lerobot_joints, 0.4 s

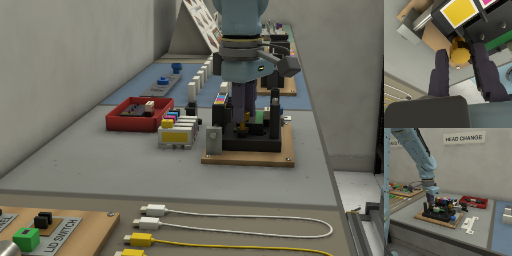R joints -26 14 -14 117 -11 58 19, 450 97 924, 0 0 -100, -43 -90 0, 27. Torso joints 399. Base. Camera 406 961 1141, 13 -95 -27, -99 -14 -1
{"j1.pos": -26.2, "j2.pos": 13.6, "j3.pos": -14.4, "j4.pos": 117.1, "j5.pos": -10.9, "j6.pos": 58.0, "j7.pos": 19.3, "grip.pos": 38, "t1.pos": 398.6, "forward.pos": 0.0, "left.pos": 0.0, "turn_left.pos": 0.0}

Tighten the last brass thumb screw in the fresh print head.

{"j1.pos": -19.0, "j2.pos": 12.2, "j3.pos": -5.9, "j4.pos": 118.8, "j5.pos": -13.4, "j6.pos": 57.4, "j7.pos": -25.5, "grip.pos": 20, "t1.pos": 398.6, "forward.pos": 0.0, "left.pos": -0.2, "turn_left.pos": 0.0}
